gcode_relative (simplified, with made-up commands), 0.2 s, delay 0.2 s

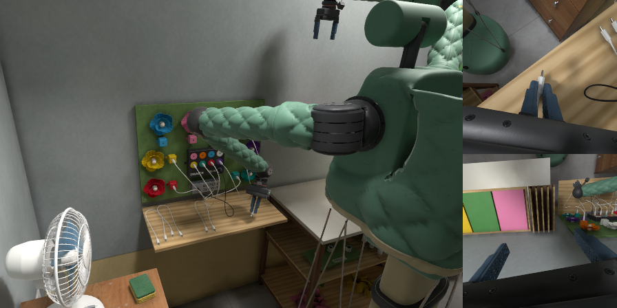R 659 -339 883, 0 0 -100, 0 100 0, 110. L 602 50 62, -24 40 -88, 86 50 0, 10. Base. Camera -402 910 906, 76 -53 -38, -56 -83 5

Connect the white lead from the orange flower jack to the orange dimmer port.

T1 G91 G1 X-0.1 Y0.7 Z0.2
T2 G91 G1 X15.3 Y15.7 Z34.0 A-6.3 B-1.7 C-12.9 S0.2
